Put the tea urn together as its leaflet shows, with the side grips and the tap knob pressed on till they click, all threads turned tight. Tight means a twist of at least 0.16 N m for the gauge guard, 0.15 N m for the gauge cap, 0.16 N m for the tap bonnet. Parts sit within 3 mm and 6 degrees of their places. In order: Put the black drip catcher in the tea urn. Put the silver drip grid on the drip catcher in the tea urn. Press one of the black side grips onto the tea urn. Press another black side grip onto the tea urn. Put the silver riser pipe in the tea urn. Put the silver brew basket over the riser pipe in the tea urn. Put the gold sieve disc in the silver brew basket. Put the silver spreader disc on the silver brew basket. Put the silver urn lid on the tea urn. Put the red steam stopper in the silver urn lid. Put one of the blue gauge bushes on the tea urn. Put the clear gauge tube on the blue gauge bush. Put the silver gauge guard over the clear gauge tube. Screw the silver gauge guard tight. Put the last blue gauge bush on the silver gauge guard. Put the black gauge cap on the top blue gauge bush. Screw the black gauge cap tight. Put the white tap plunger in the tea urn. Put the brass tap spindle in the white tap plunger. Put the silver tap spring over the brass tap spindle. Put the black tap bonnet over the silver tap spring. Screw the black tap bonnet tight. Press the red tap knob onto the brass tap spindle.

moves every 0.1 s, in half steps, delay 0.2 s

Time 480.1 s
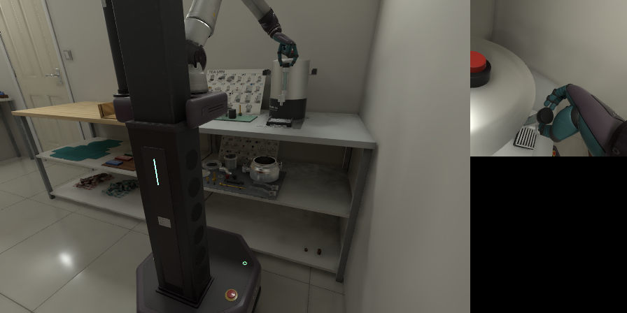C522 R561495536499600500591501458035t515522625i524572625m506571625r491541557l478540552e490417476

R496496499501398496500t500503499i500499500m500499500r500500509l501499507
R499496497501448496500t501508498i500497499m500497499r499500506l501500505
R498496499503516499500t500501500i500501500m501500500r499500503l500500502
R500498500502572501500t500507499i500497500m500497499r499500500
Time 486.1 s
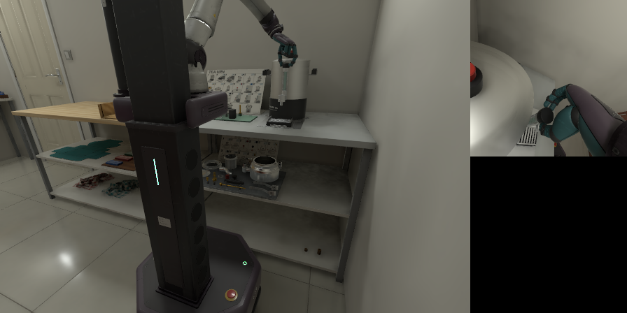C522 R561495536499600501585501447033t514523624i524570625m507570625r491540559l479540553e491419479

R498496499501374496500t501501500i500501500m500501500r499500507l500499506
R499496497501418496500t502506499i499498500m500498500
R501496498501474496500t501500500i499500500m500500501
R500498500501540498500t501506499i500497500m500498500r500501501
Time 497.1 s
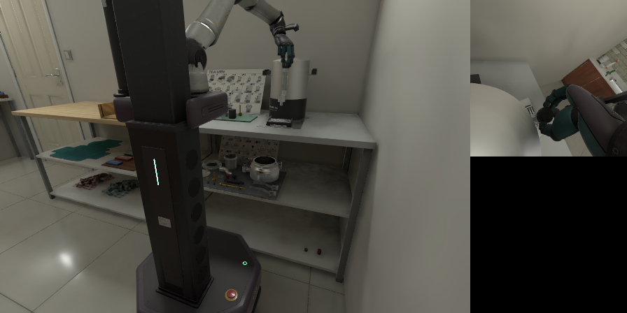C522 R561495537500600500528500404030t514524625i524570626m507569626r490542558l478542553e498431492

R496498499501360498500
R496498499501356498500
R496498501501356498500l500500501
R496498499501358498500i500499500r500500502
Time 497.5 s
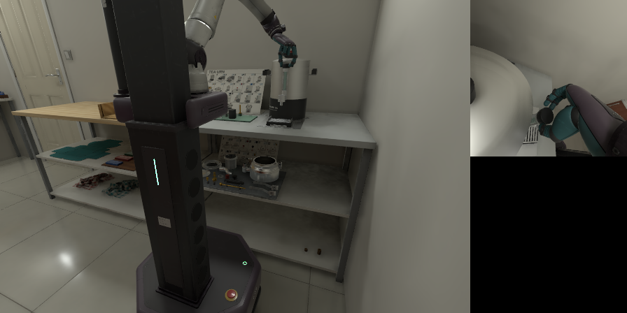C522 R562496536499600501579501439036t514521625i524573626m507572626r490543558l478542552e491419480

R496496499501374496500t501503500i499499500m500499500r500498508l501498507
R499496497501418496500t501508499i499496499m500496499
R499496497501474496500t500501500i500498500m500498500
R498498499501538498500t500507499i500496500m500496499r500500501l500500501e503506522
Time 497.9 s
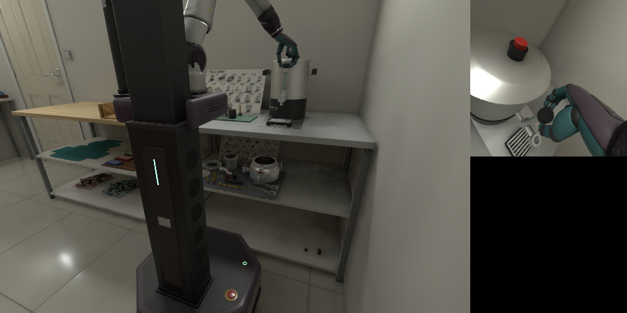C522 R561496536499600500599501513035t515522625i524572626m507572626r490542561l478541555e486411463

R500498500500590500500t501514497i499493499m500494498r500500497l500500497
R500500500500622500500t502518495i499491498m499492497
R501498498500638500500t502515496i499493498r500500497l501501497
R501498498501642498500i499493498m500493498r500500497l501501498
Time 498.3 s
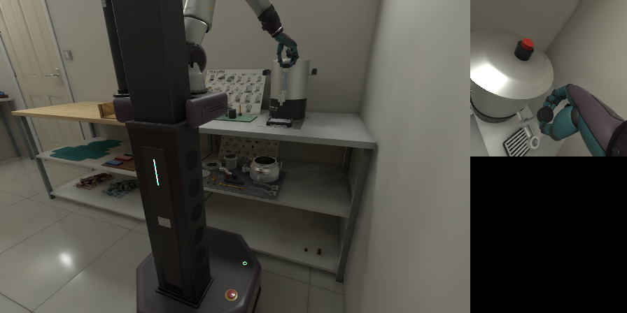C522 R561496536499600500600501508028t514526624i524569625m507569625r490541565l479540558e486411464

R501498498498644499500t503513497i499494499m500494499l501501498
R499498497498644499500t503512497m500496499r500500497l500500498e558588607
R499498497497634501500t502508498i500497499m500497499l500500499
R499498497497590501500t500502500i500499500m500499500r500500501l500500501
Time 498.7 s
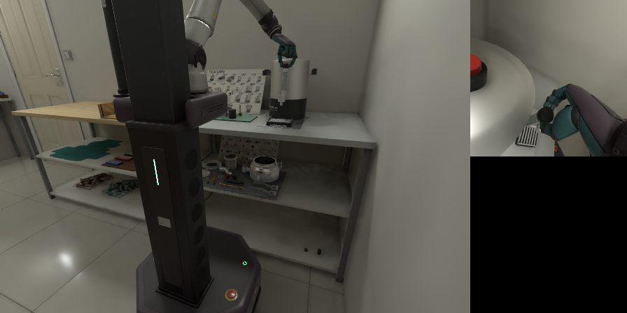C522 R561496537500600501576501435027t514526624i523568625m506568625r490541561l479541555e491420481

R499498496499536502500t500499500i500501500m500501500
R499498496500466500500t500497500i500503500m500503500
R499498496500412500500
R497498497500376500500i500501500m500501500
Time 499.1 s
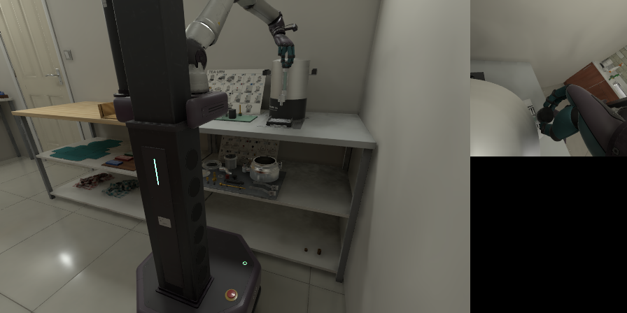C522 R561496537500600500530500405029t513524625i524569625m506569625r491541560l479541555e498430492

R496498499501362498500e451420398
R496498499501356498500i500499500
R498498499501356498500
R496498499501358498500r500500501l500499501
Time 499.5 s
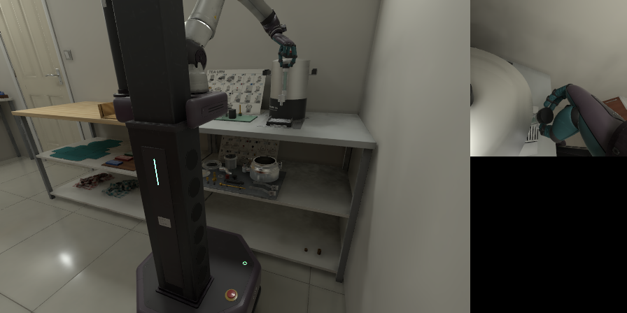C522 R561496536499600501577501436034t514522624i524571625m506571625r491541561l479541555e491420481

R497498497501368496500t501501500r500499505l500498505
R499496497501408496500t502506499i500498500m500498500l500499504
R501496498501460496500t501504500m500497500l500500503
R500496500501526498500t501506499i500497499m500498499l501500500
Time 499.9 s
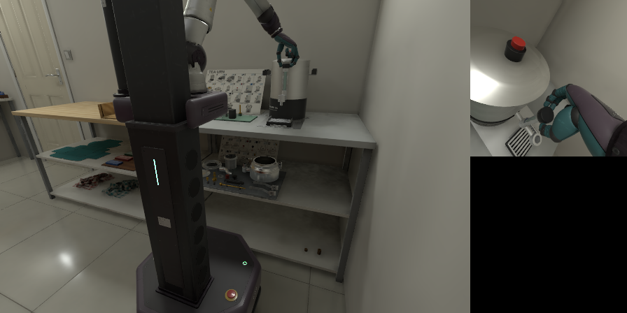C522 R561496536498600500600502509033t514522624i524570625m506571625r491540563l479539557e486411464

R498498499500582500500t501512497i499494498m500495498r499500498l500500498e506516551
R498498499500618500500t502518495i499492498m500493497r500500497l501500497
R501498498501636498500r500500497
R501496498501642498500i499492499m500492498r500500497l501501497
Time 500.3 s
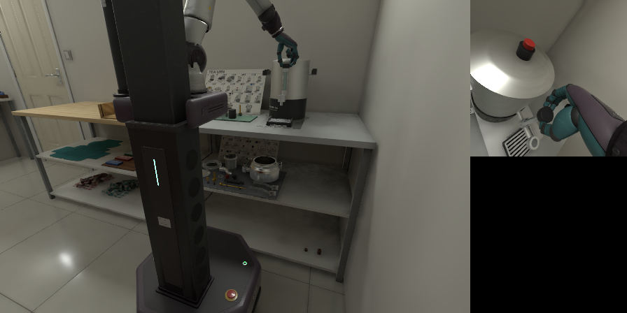C522 R561496536499600500599501511028t514526624i524569625m506569625r490540565l479539559e486411463

R501496496498644499500r500500497
R499496496498644499500r500500497l500500498
R499498497497640501500t505514496i499494498m499494498r500500497l500500498e563596598
R497498497497604501500t506512498i499496499m499495499l500500498
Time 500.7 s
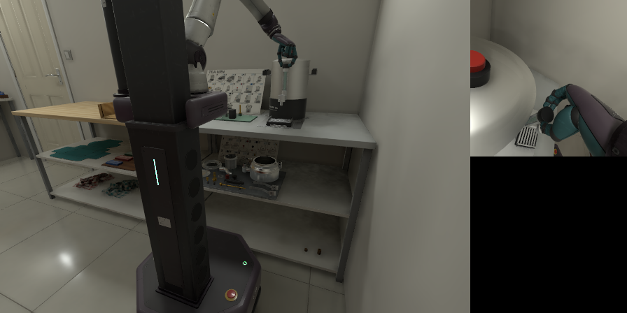C522 R561496537500600501579501439026t513526624i524567625m506568625r490540561l479540555e490419480

R498498495499562502500t506509498i499497499m500496499r500501498l500501498
R498496495m500497499
R499496496500510500500t506507499i499497499l500501499
Rt507506499m500498499r499501499l500501499
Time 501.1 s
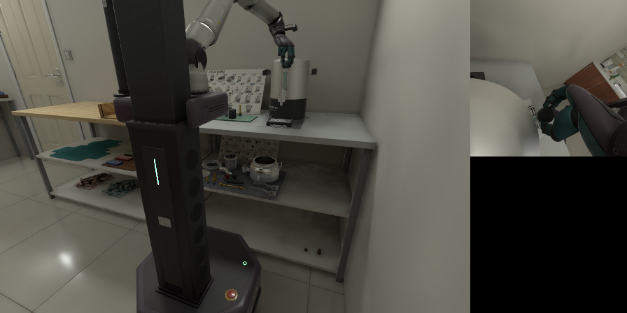C522 R561496537500600500528500404027t512526624i524568625m506568625r491540558l479540552e498431492

hold
R501498498500498500500t503504500i499498500m500499500r500501500
R501498498500496500500t498501500i500499500m499500500r501499501l500499500
R501498498500474500500t497499500i500502500m500502500
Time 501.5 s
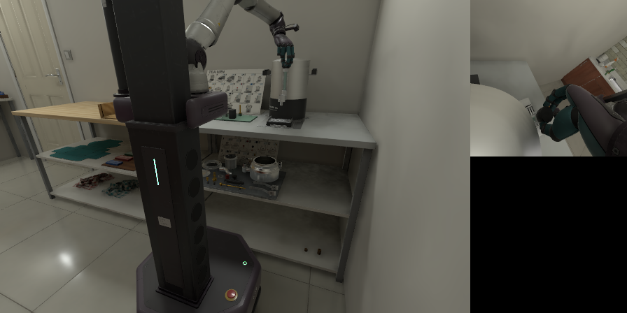C522 R561496536500600500524500403028t515525624i524569625m506568625r490541557l478542551e499431493

R501498498500432500500t498498500i500503500m500503500
R499498496500394500500
R497498497500370500500t500499499i500501500m500501500
R494498498501360498500e453420392
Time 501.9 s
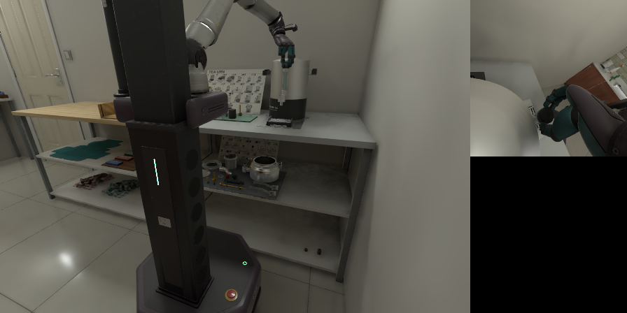C522 R562496537500600500537500407032t513523625i524570625m506570625r491540558l478541551e497429491

R496498499501356498500t500501499
R496498499501356498500
R496498499501356498500t500501500
R496498499501376496500t502499501i500495500m501496500r499500508l501498508
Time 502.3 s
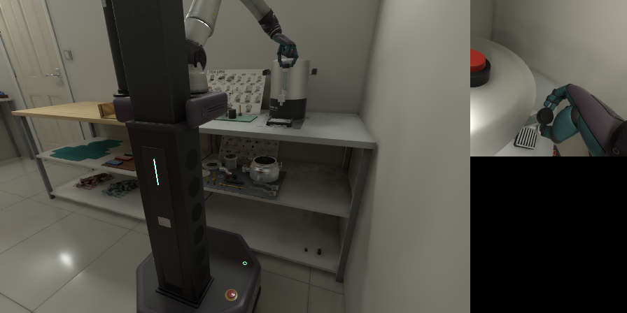C522 R562496536499600501590501457034t513522624i524571625m506571625r491540558l478541551e489416475

R499496497501420496500
R499496497501464496500i500495500m500496500
R498498499501494498500i499500500m500498500
R496498499502520501500t501509499i499496499m500497499l500501500
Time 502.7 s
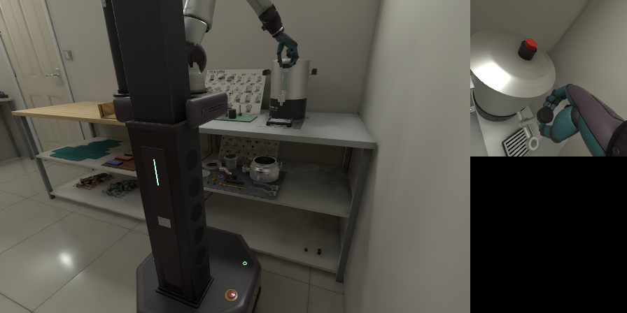C522 R561496536500600500597501525032t514521624i524569626m507568625r490540564l479539558e486410461

R496498499502554501500t502522494i498489497m500491496r500501498l500501498
R496498499502584501500t504534487i498482494m499485493r500500497
R498498499500602500500t505537485i497480493m499481492r500500497l501500497
R499496497498610499500t508537484i497479492m499479491r500500497l501501498e523536580
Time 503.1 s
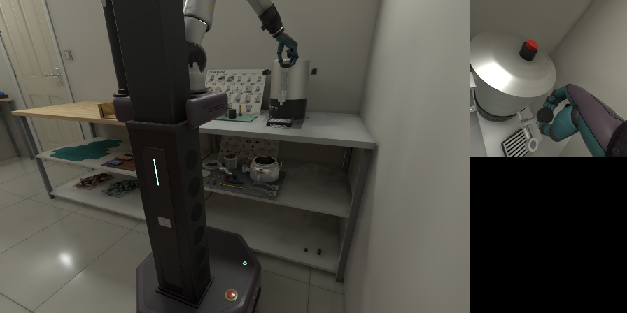C522 R561496536500600500598500519027t514525624i524568625m507567625r490540565l479539559e486410462

R499496496498614499500i497480493r500500497l501501498
R499496496498608499500t512537484r500500497l500500498
R497496497500592500500t513536485i496482494m497479491l500500498
R497496497500574500500t514534487i496484495m496480492r500501497l500500498
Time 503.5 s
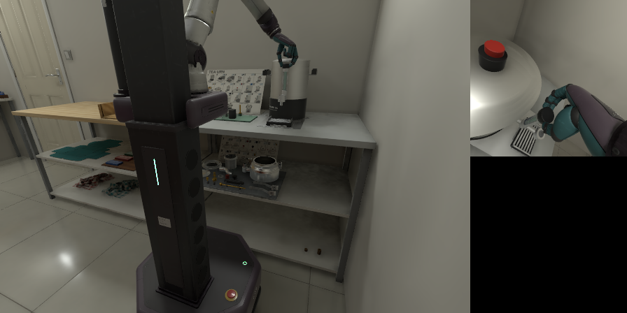C522 R561496537500600501592501462024t509527623i525565625m508567625r490540561l479540555e488415474

R497496497500562500500t515532487m497481492l500501498
R497498497499558502500t515531489i497485495m498482493r500501498l500501498
R499498497499556502500t515529489m500485494
R499498497499556502500t515528490i496485495r500501499l500501499
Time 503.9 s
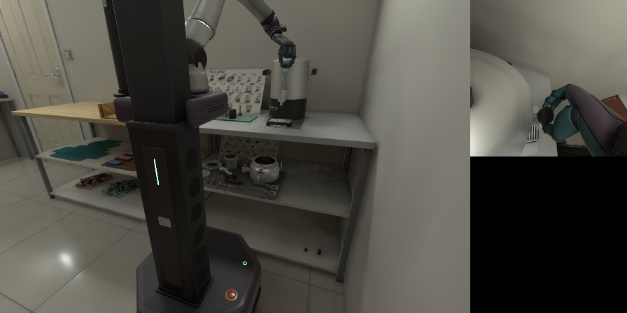C522 R561496536500600501565500424024t509527623i525565625m506566625r490541558l479541553e492422484

R499498497500556500500t515527490i496486495m499486494
R499498497500550500500t515526491r499501499
R499498497500536500500t515525492m499487495r499501499
Rm500488495
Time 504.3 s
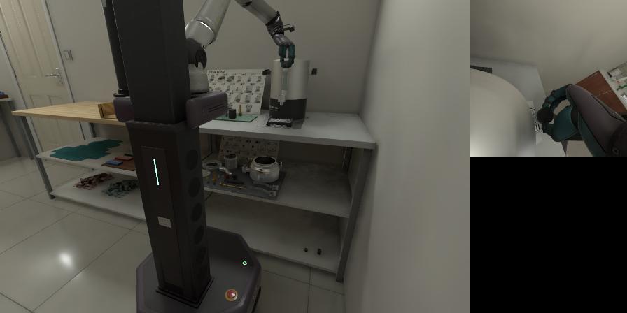C522 R561496536500600500539500408024t510527624i525566625m506566625r490542557l478542551e496428490

Rt516525491
hold
hold
Rt513530489i496484495m500486494
